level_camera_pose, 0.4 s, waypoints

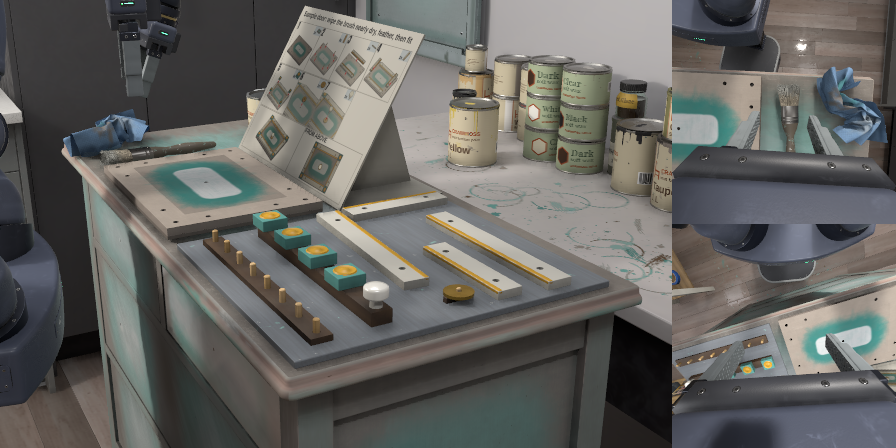R -281 244 1239, 0 100 0, -27 0 96, 110. L -360 335 1633, -33 93 -16, -43 0 90, 64. Base. Camera 480, 0 35 94, 100 1 0
R430561560500600500473500596110 L410584658467593484457500590064 B500500500

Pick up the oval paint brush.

L408593662451582471448500586064
